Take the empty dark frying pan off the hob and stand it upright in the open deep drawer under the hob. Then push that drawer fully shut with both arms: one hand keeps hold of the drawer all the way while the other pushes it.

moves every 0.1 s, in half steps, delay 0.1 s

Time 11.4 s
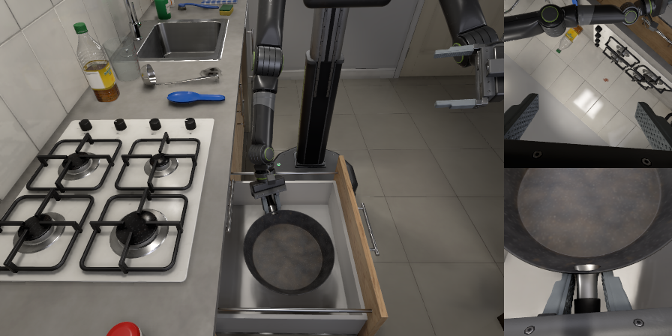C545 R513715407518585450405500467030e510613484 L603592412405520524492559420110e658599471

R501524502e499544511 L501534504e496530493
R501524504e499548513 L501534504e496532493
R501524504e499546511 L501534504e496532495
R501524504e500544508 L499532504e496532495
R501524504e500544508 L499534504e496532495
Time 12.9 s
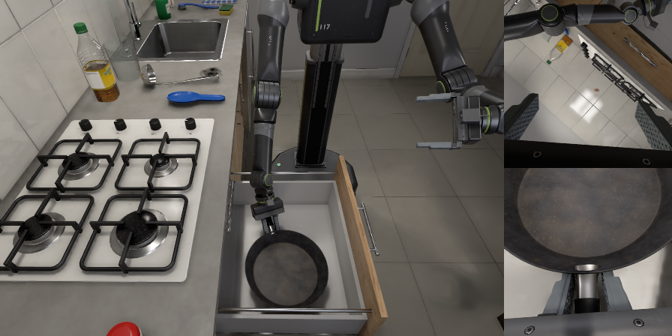C545 R513746407518585450405500467030e509644485 L603623412405520524492559420110e658629470

R501526504e500544506 L501534504e496534495
R501526504e500544508 L499534504e496532495
R501522502e497552519 L499532504e496532495
R502514501e494564539 L501524504e498530492
R501506504e494556539 L501514504e500522492
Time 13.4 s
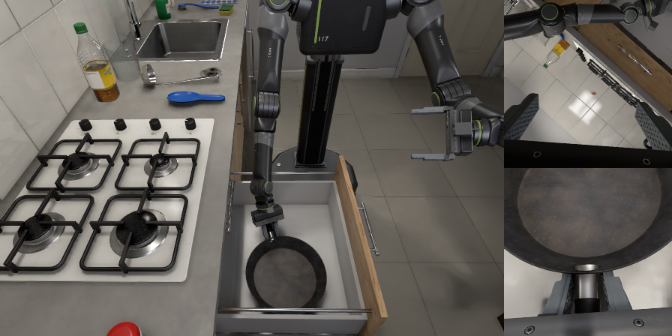C545 R513755407518585450405501467030e509654485 L603632412405520524492559420110e658639470

Re499524513 Le498508492
Re501502498
R502488501e504498491
Re502498493
Re501510510 Le496500495
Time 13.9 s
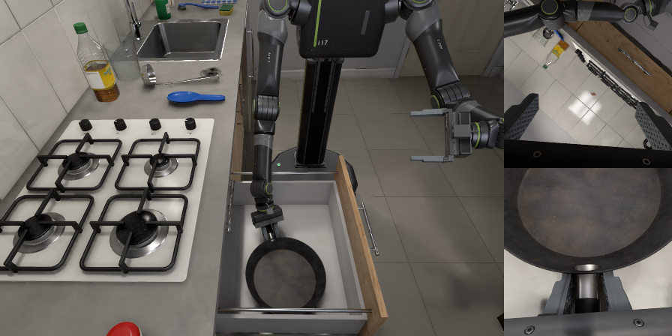C545 R513757407518585450405500468030e509660489 L603633412405520524492559420110e658642470

hold
hold
hold
Re502498493 L501500502
R501490504e502502493
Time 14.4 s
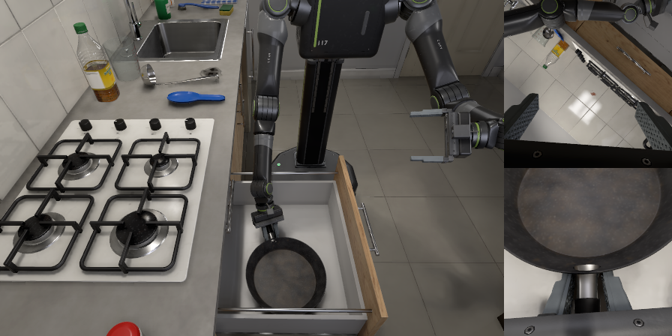C545 R513757407518585450405500467030e509661490 L603634412405520524492559420110e658642470

R501492504e501508504 L499500504e496500495
R501492502494500500500e501510498 L500502506e499504496
R501494504e500514508 L501504504e498504494
R501496504e500514506 L501504502e498502494
R501498504e502508493 L501504502e498504494
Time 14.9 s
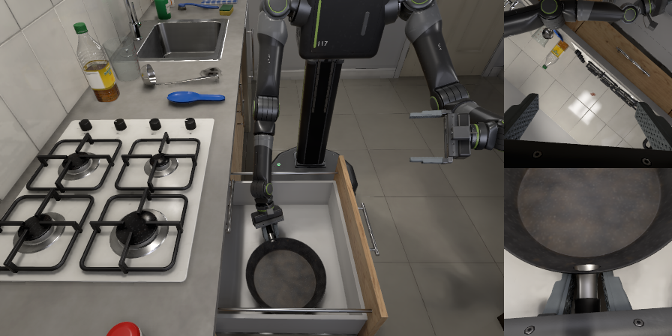C545 R513757407518584449406500467030e509661490 L603635412405520524492559420110e658643470

R501500504e502510499 L499504504e496504495
R501500504e503508489 L499506504e496506495
R502502506e502512499 L501508504e498508494
R500502506e502512499 L501508502e498506494
R499506504e503510495 L501508502e498508494
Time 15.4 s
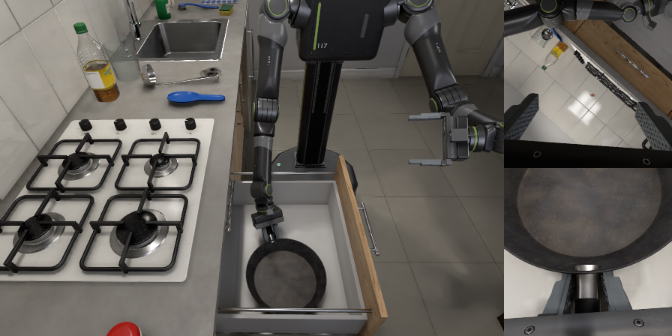C545 R513759407518583448405500468030e509664491 L603637412405520524492559420110e658645470

R499506504e502508491 L499506502e498508494
R501504502e502508493 L501506502e498508494
R501502502e502508493 L501508504e498508494
R501502502e502508491 L501508504e499508496
R501494504493500498500e502496491 L501496502e496494495
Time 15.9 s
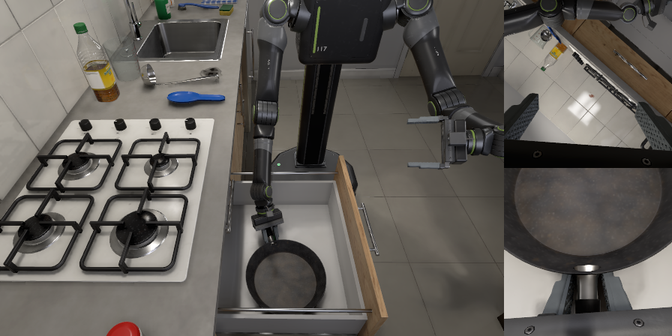C545 R513762407518583448406500467030e508667491 L603640412405520524492559420110e658648470

Re501490489 Le496490495
hold
R499492504501500502500 L499500504
hold
R501496504504500501512
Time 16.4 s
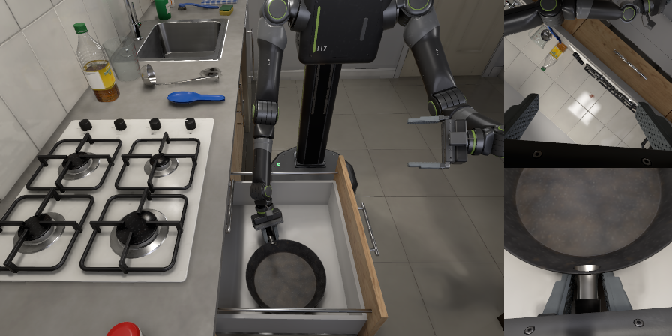C545 R513761407519582446405500467030e508667492 L603639412405520524492559420110e658647470

hold
hold
hold
hold
hold
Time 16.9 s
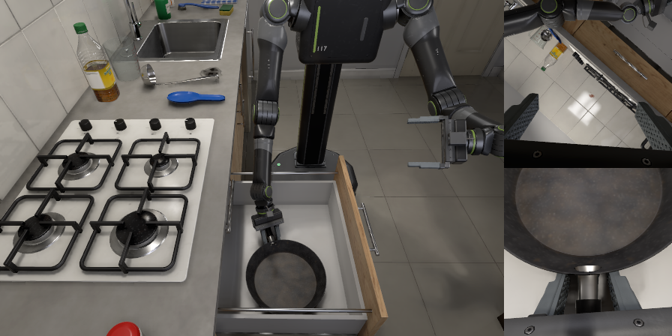C545 R513761407519583448405501467042e508666490 L603639412405520524492559420110e658647470

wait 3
R499496504
R500494506
R499494504
R499496504
hold
hold
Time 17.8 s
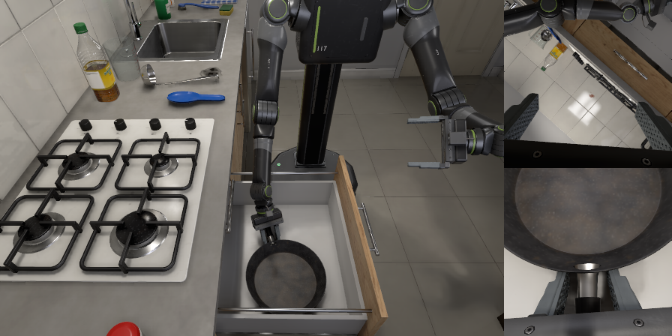C545 R513761407519583448405501467042e508667491 L603639412405520524492559420110e658647470

R498478515 L501494504492502502500
R493460527 L503490503487504506500
R490438530 L504488505485504506500
R494414522 L505488503485504506500
R507404502499490504500 L505490503485502506500
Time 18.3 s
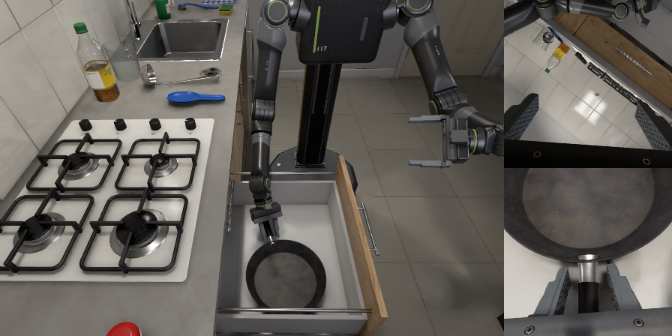C545 R512753411519583448405501467042e506674505 L604638412405519525488553416110e658647470

R529400471499476513500 L502492501489502505500
R551410444497462519500 L502494501491502505500
R564428430496454522500 L502494501491502505500
R569436429496450524500 L503494503491502505500
R571434434497448526500 L503492503491502505500
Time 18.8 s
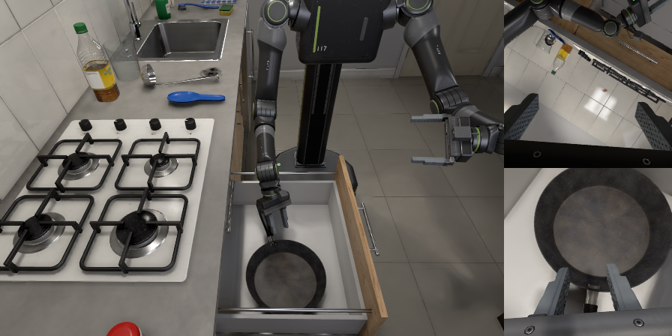C545 R521730402520585451418488444042e509673502 L605636412405517525484542411110e659646469

R570432439497446526500 L501492504491502505500
R570428445496446524500 L501492504491502505500
R568426452494448524500 L501494504492502502500
R567424456494450524500 L501494504492502502500
R568422460497448526500 L501492504491502505500
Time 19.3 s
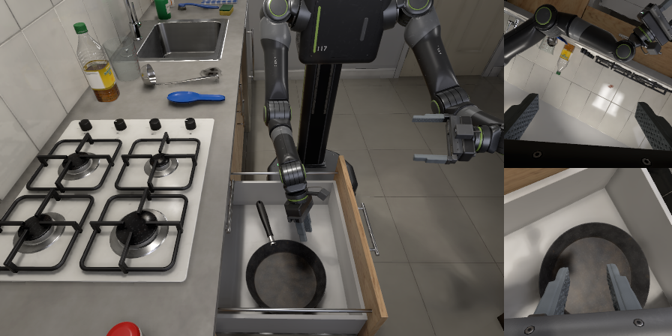C545 R540711385522589459460470413042e520660481 L606635412405515526481534408110e660646469

R565418465497448526500 L503492503491502505500
R563416474495450526500 L503494503492502502500
R561416479495450526500 L501494504492502502500
R560414483497448526500 L499492504491502505500
R557412488497448528500 L501492504491502505500
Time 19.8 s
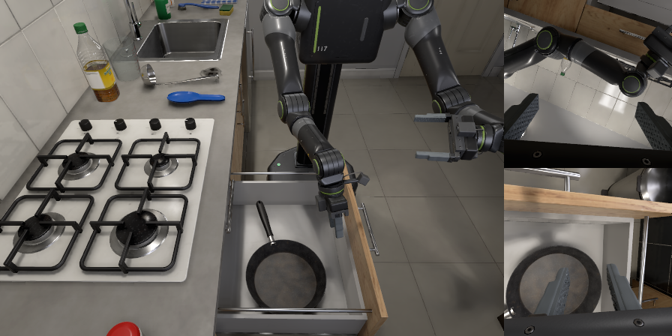C545 R559689375518592466515463408042e532643466 L607633413405514527478526406110e660645469

R554412493497450528500 L501494504493500504500
R551410498497450528500 L501494504493500504500
R549408503498450530500 L501494502490502503500
R548408509498452530500 L499492502490502503500
R546408514498452530500 L499492504493502504500
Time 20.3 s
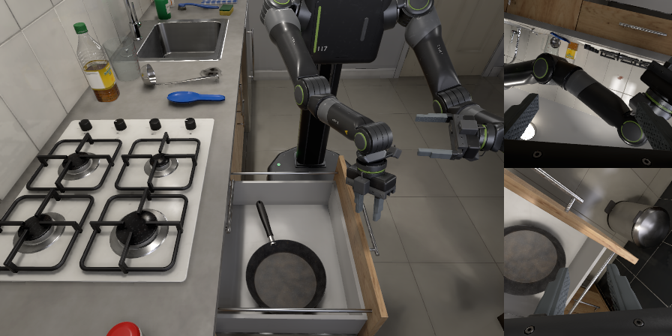C545 R574665373507595470565473429042e544623458 L607632413404512527476517405110e661645469

R543408519500452531500 L501494504493502504500
R539410520501454533500 L501494504492502502500
R536412525501456533500 L499492504492500502500
R529420529502460531500 L499492504493500504500
R523428529503466526500 L499494504493502504500
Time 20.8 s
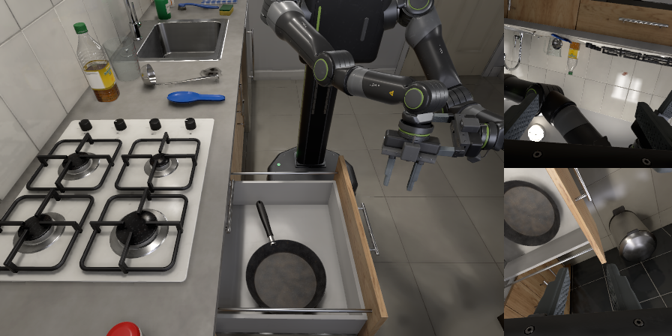C545 R587641376491595470594498466042e556603457 L608631413404511527474509404110e661645469

R518436528502470522500 L499496502494502502500
R514446527502474520500 L499496502496500501500
R509456525503480518500 L499496502496500501500
R508464521502486514500 L499496502496500501500
R503476518501490510500
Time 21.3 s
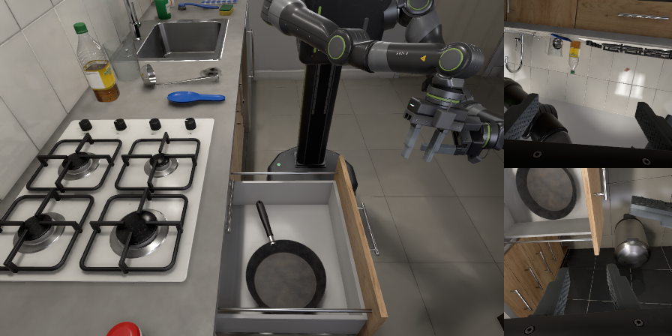C545 R593624382479593468598520493042e564590459 L608630413404510528473504404110e661644469

hold
hold
hold
hold
hold
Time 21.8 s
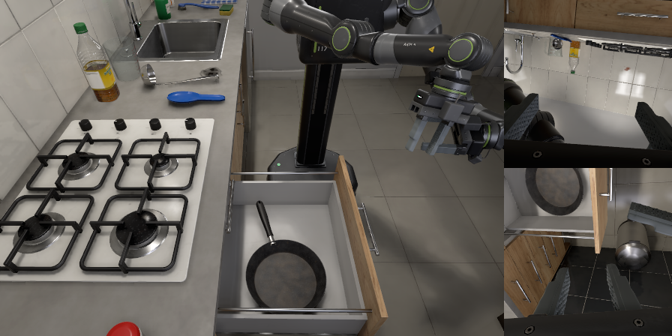C545 R594621383476592468597524498042e565586460 L608630413404510527473503404110e661644469

hold
L497498503
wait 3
R494500508 L497500503
R494506508e501496502 L497506503e496502493
R494514508e501506502 L499512502e496512493
R494520508e500514500 L499520502e498518494
R496526507e500522500 L499526502e496524495
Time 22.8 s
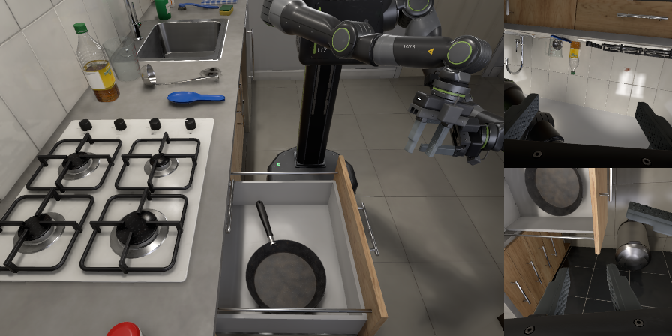C545 R594623383476592468597524497042e565588460 L608631413404510528473503404110e661646468

R494534508e500530500 L497534503e496530495
R494542508e500538500 L497540503e496536495
R494546508e500542500 L499546502e497538497
R494548508e500544500 L499546502e497538497
R496544507e500540500 L499542502e496536495
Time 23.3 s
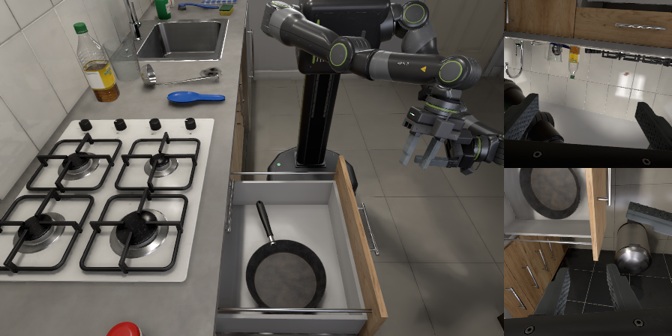C545 R594634383476592468597524497042e565599460 L608642413404510527473503404110e661656469

R496538507e500534500 L499538502e496536495
R494536508e500532500 L499536502e496536495
R494540508e500536500 L497540503e496538495
R494544508e500538500 L497542503e497538497
R496540507e500534500 L499538502e497536497
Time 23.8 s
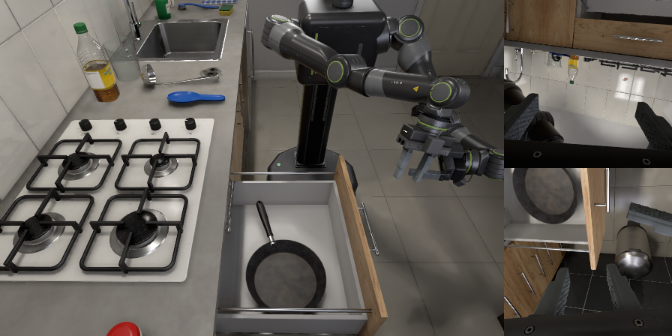C545 R594646383476592468597524497042e565611460 L608654413404510527473503404110e661668469

R496536507e500530500 L499534502e498534494
R496538507e500532500 L499538504e496536495
R494538508e500532500 L499538502e497536497
R494538508e500532500 L499536502e496536495
R495540505e500536500 L499538502e496538495
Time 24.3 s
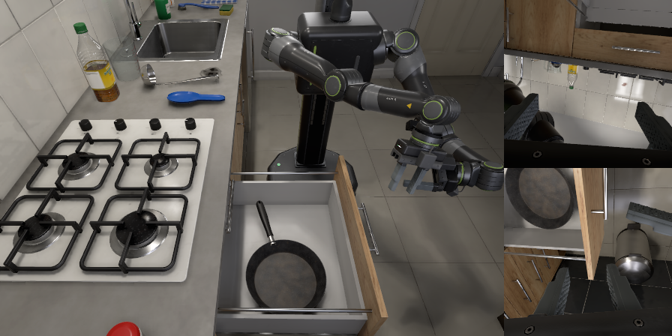C545 R594657383476592468597524497042e565622460 L608665413404510527473503404110e661679469

R495542505e500538500 L499542502e497540497
R494540508e500536500 L499540502e497538497
R494538508e500534500 L497538503e497536497
R495536505e500530500 L497536503e496534495
R495536505e500530500 L499536502e496534495
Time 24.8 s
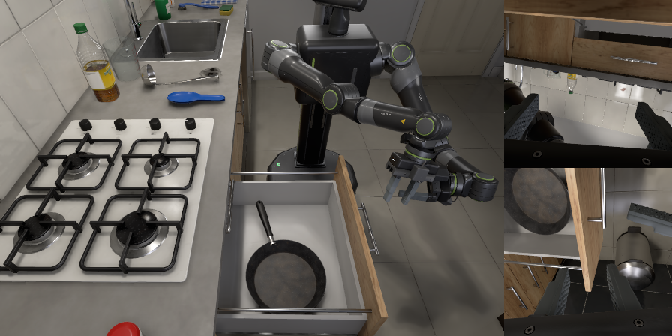C545 R594669383476592468597524497042e565633460 L608677413404510527473503404110e661690469

R496538507e500534500 L499538502e497536497
R496538507e500534500 L499536502e497536497
R496540507e500536500 L499538502e497536497
R495536505e500532500 L499536502e497536497
R495536505e500532500 L499536502e497536497
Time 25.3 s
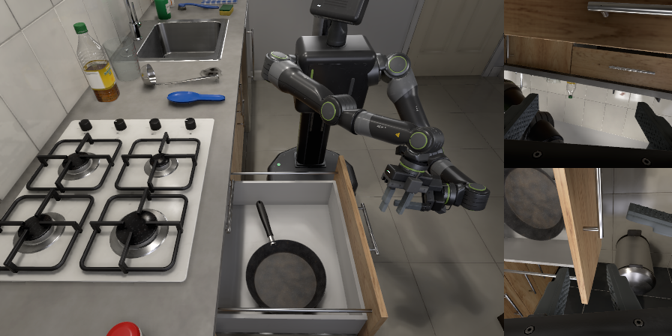C545 R594679383476592468597524497042e565644460 L608688413404510527473503404110e661701469

R495536505e500534500 L499536502e497536497
R496538507e500534500 L499536502e497536497
R496538507e500534500 L499538502e497536497
R495538505e500534500 L499538502e497536497
R495538505e500534500 L499536502e497536497
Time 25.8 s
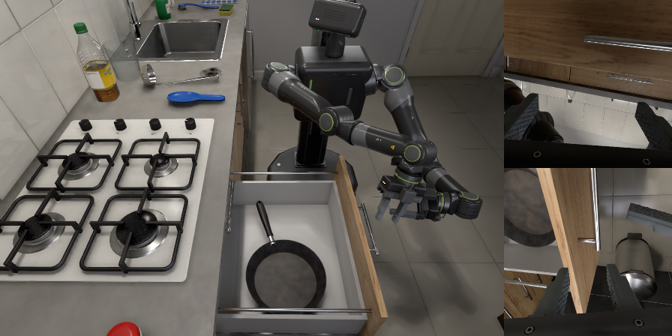C545 R594690384476592468597524497042e565655460 L608698413404510527473503404110e661712469

R495538505e500536500 L499536502e497536497
R495536505e500534500 L499536502e497536497
R495536505e500532500 L499536502e497536497
R495532505e500526500 L499530502e498534494
R495524505e501518502 L499522502e498530494
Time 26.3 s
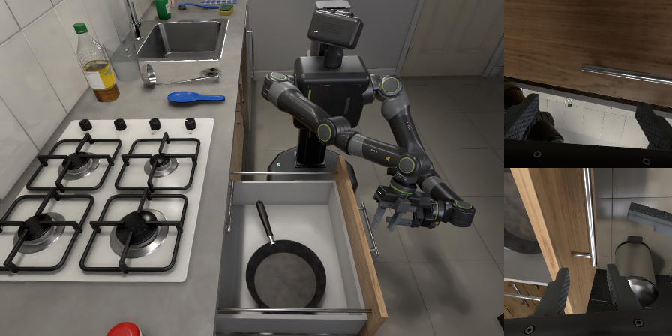C545 R594701383476592468597524498042e565666460 L608709413404510527473503404110e661723469

R496514507e501512502 L499516502e498520494
R496508507 L499508502e497510497
hold
hold
hold
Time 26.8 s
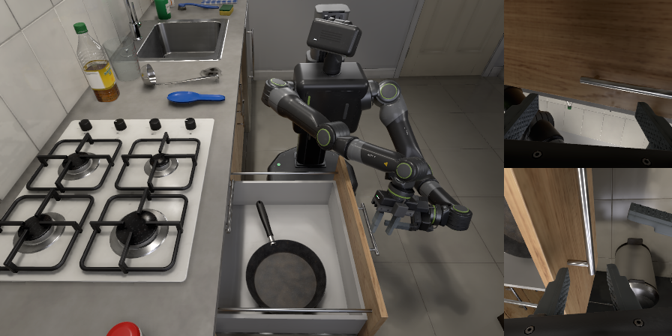C545 R594705384476592468597524497042e565670460 L608713413404510527473503404110e661728468

hold
R494520502497498505487 L484506511500498500500
R491542498493498510500 L472512520498496501500
R488550495491496511500 L467512522498494499500
R488546493489496513500 L464508518499492498500
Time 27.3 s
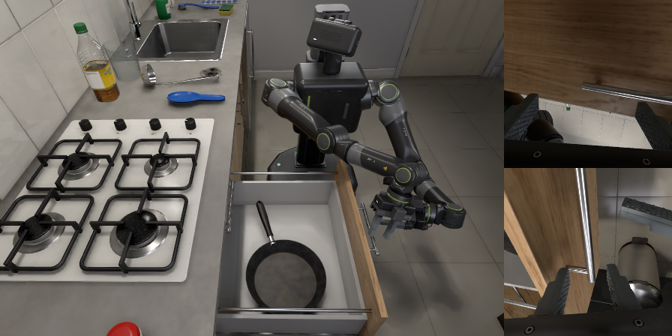C545 R593711383472589465596529498042e566674461 L604715415404510525475502403110e660731470

R485538492489496513500 L462504513499494498500
R488528493493496510500 L469502507499496498500
R491516496495498505500 L480500503
hold
hold
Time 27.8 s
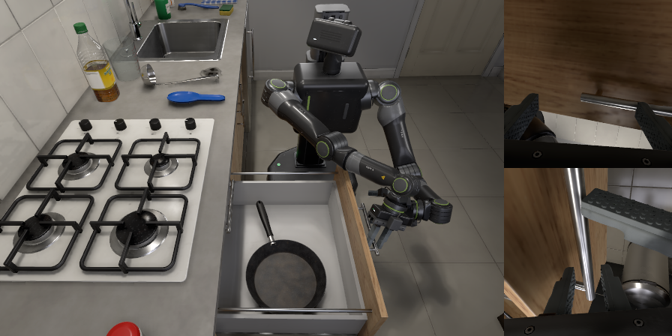C545 R590719380466584458593537498029e567683462 L597716417403512521479503402110e656736474

hold
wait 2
R493500504 L500500500
R491500505
hold
hold
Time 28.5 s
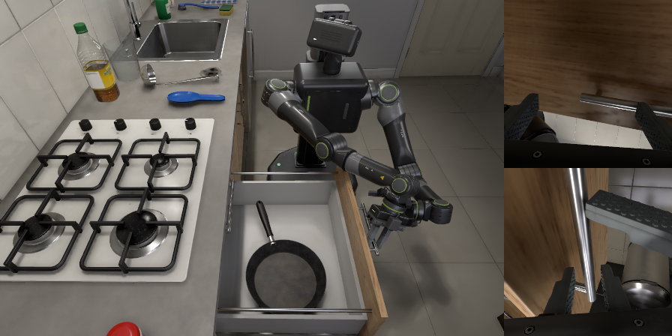C545 R590719380466584458593537498029e566685462 L597716417403512521479503402110e656736474

hold
R497500505500500500471
hold
hold
hold
hold
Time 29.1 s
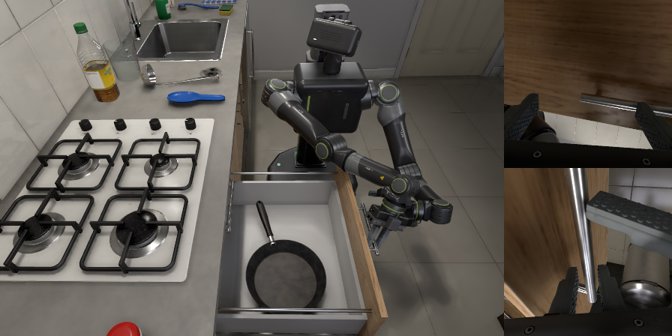C545 R590720380466584458593537498015e566685462 L597716417403512521479503402110e656736474

hold
R495496504
hold
hold
R487496504502502501500 L486498502
R478496504 L471498502
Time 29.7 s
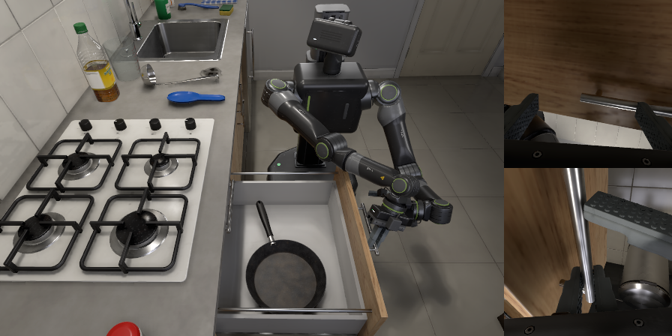C545 R590720380466584458593537499012e566685462 L597716417403512521479503402110e656736474

R460496505507504504500 L457498502
R446496507512506507500 L442496502
R431496507517508510500 L428496503
R419498508519510509500 L416498503
R413498508519510509500 L409498502
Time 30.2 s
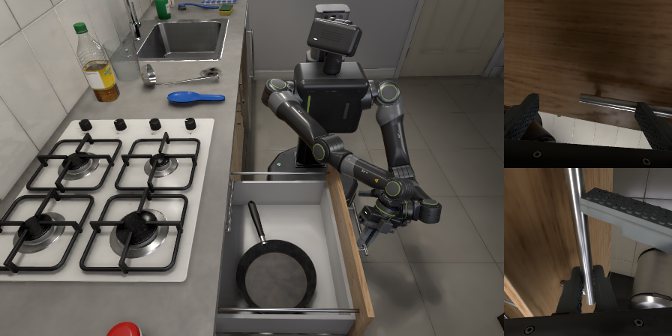C545 R580720380460586468591542499012e562684459 L586716417403512520480503402110e648738473

R411498508518510512500 L407498503501504502500
R411498508518510512500 L407498503
R411498508518510512500 L407498503
R408498507515510510500 L407496503
R408498507513510511500 L405496504500504500500
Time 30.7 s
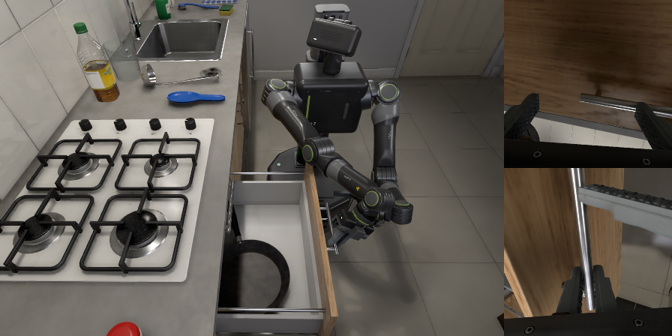C545 R556720381449585486586552499012e553682454 L563716418403511521479503402109e630738472

R408498507513510511500 L405498504
R411498508513510509500 L407498503
R411498508510510507500 L407496503
R411498508509508510500 L407496503
R408498507507508510500 L407496503498504501500
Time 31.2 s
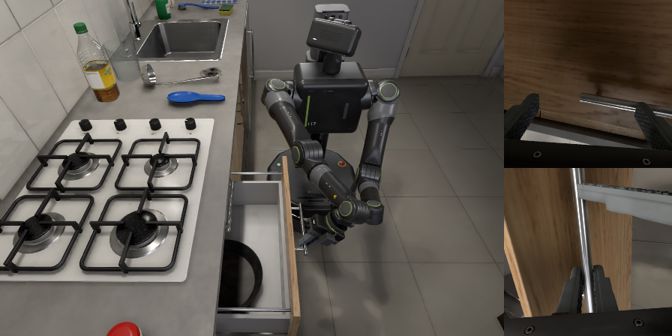C545 R532719382441580502580559499012e542683451 L540716418403512523478503403109e613734472

R410498506507508510500 L407496503
R411498508507508510500 L407496503
R413498508507506509500 L409496502499502502500
R415498507504506507500 L412496504
R421498508504504507500 L416496503500502500500
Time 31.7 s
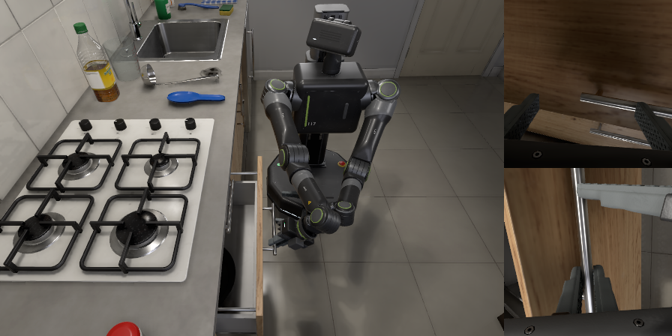C545 R508719383434574511575567499012e531685449 L516716418404511525476503403109e599724470

R427498508502504508500 L424496503500502500500
R436500508502504506500 L430496503
R450500506502504506500 L445496503498502501500
R462500506 L455496504
R471500506499502502500 L466496503e468398476
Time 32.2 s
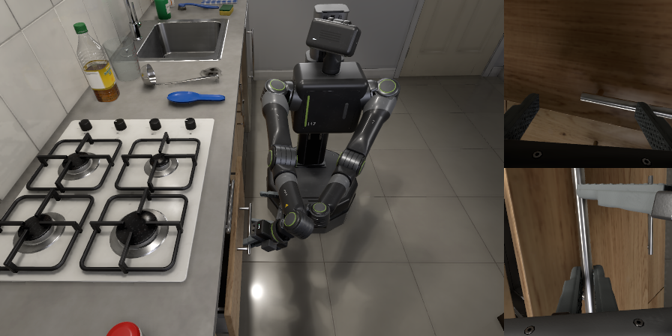C545 R489719383430570516571571499012e522685448 L497716419404511527474504404109e590708466

R469500507499500502500 L476494503e477408486
R466500505499500504500 Le488454495
R462500506 L500496506500500500500
R462500504
R468500505501502502500
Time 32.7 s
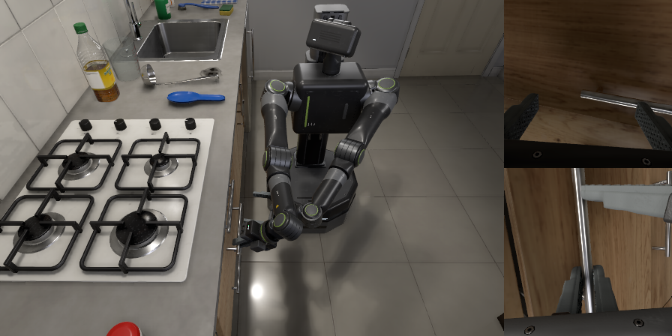C545 R481719383429568516569572499012e517687448 L492716418404511526474503404110e585693463

R477500506 L504498505
R487500506499500502500
hold
hold
R489500505
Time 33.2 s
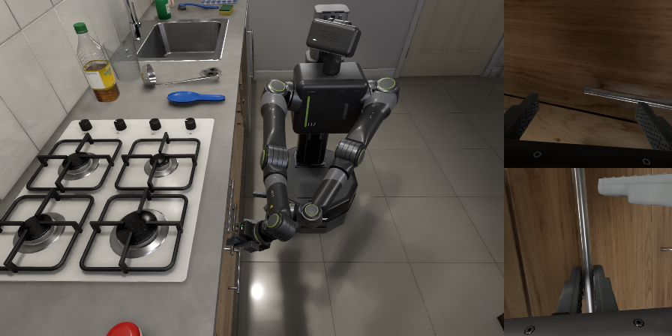C545 R477719384428568517568573499012e515686448 L492716418404511526474503403110e585693463

L502498506
R500498506500500500500 Le507522504
Le509522502
Le504506501
Le502498501
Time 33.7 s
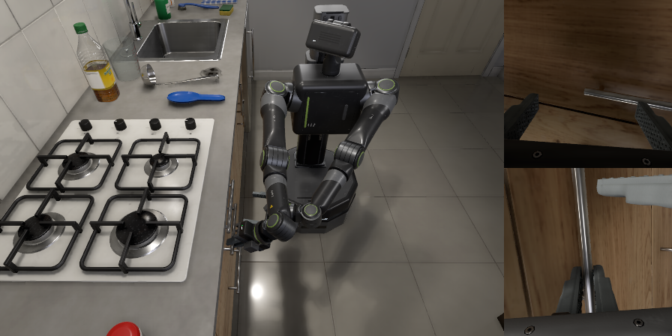C545 R477719384428568517569573499012e515686448 L491716418404511526474503404110e586696463

R502496508 L504496507e505522505
L504498507e505522505
Le502506501
hold
R502496506500500500521
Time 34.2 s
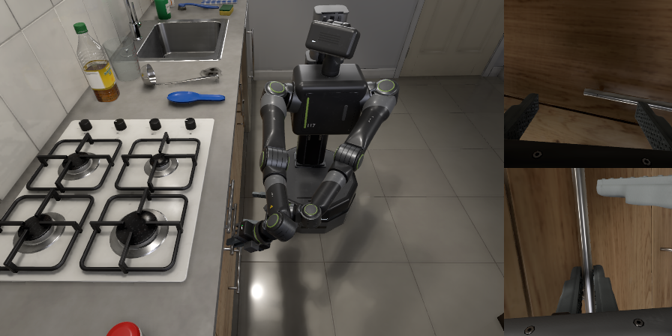C545 R477719384428568517569573499012e515687448 L491716418404511526474503404110e586699463

hold
hold
hold
hold
R502498508
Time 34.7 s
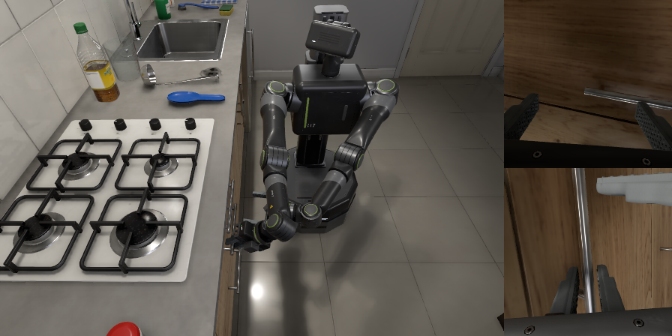C545 R477719383429568517569573499027e516686448 L492716418404511526474503404110e586699463

hold
hold
L506496507
hold
hold
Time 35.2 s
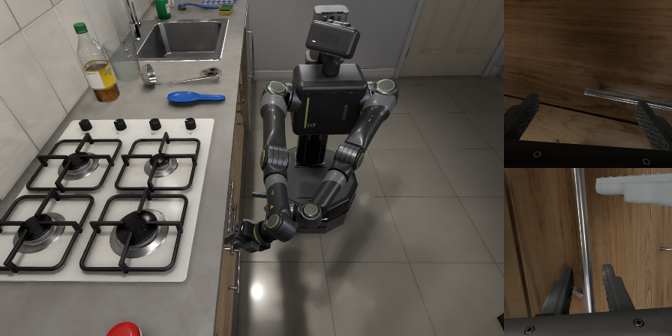C545 R477719383429568517569573499033e516685448 L491716418404511526474503404110e586698463

hold
hold
R515484508497498503500 L528496505
R529472508495496504500 L555496503
R551478502494494502500 L575498502
R566484492492492500500 L580498503
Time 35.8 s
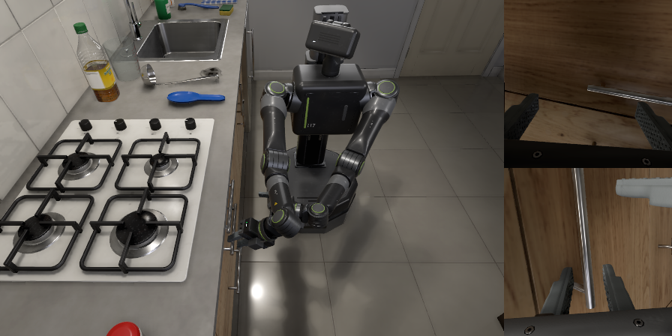C545 R481716383427567514568574498033e516691448 L499716418404511526474503403110e590710465

R569496487492490500500 L577500499
R560502485492492502500 L566498500
R549506488494494502500 L554498499
R537502492496496499500 L544498500
R522500498 L525498501
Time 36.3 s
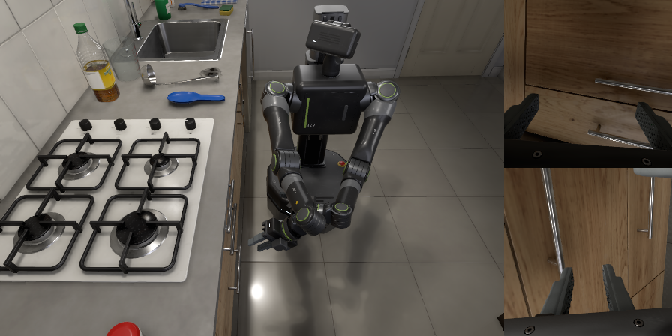C545 R497716379426567504567574499033e526691449 L517716417404511526474503403110e600724468

hold
hold
hold
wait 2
R502498506 L505496503
R504498505
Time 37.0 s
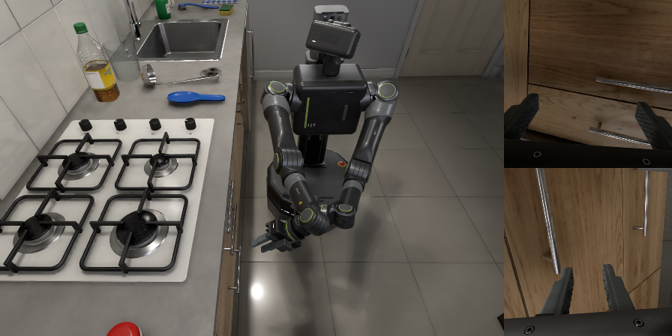C545 R499716378427568503568573498033e527689449 L519716417404511526474503404110e601725468

hold
hold
R502498506
hold
L502498501
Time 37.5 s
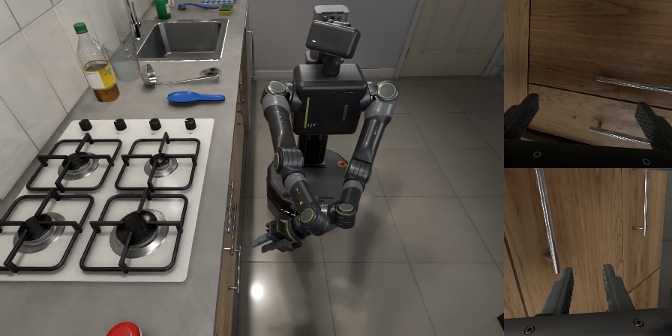C545 R499716378427568503568573499033e528688448 L519716417404511526474503404110e601725468

hold
hold
hold
hold
hold
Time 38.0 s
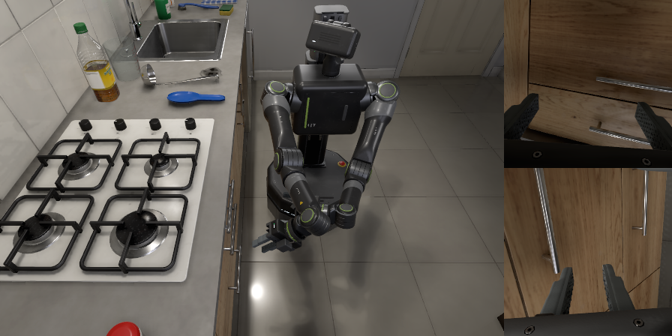C545 R499716378427568503568573499033e528688448 L519716417404511526474503404110e601725468

done
